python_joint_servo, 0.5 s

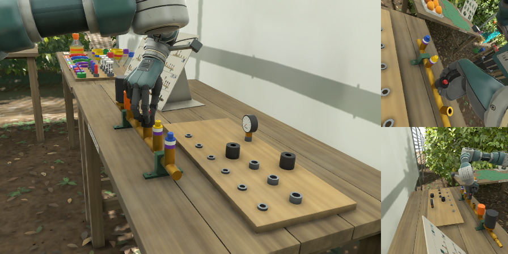R joints 102 20 -108 89 -60 109 30, 454 -62 106, -1 0 -100, -80 -60 1, 26, tips 14 26 124, 25 66 126, 6 67 125, -10 42 56, -22 42 51. Torso joints 662. Base. Camera 143 -802 369, 48 81 -34, 87 -49 4
arm.servo_j([1.775, 0.345, -1.885, 1.552, -1.054, 1.909, 0.522])
arm.gripper.move(0.026)
arm.move_thumb(0.014, 0.026, 0.124)
arm.move_index(0.025, 0.066, 0.126)
arm.move_middle(0.006, 0.067, 0.125)
arm.move_ring(-0.010, 0.042, 0.056)
arm.move_little(-0.022, 0.042, 0.051)
torso.move(0.662)
base.move(0.000, 0.000, 0.000)

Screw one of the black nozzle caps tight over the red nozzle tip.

arm.servo_j([1.777, 0.581, -1.901, 1.570, -0.757, 1.495, 1.329])
arm.gripper.move(0.011)
arm.move_thumb(0.018, 0.048, 0.117)
arm.move_index(0.022, 0.053, 0.122)
arm.move_middle(0.006, 0.058, 0.122)
arm.move_little(-0.022, 0.041, 0.051)
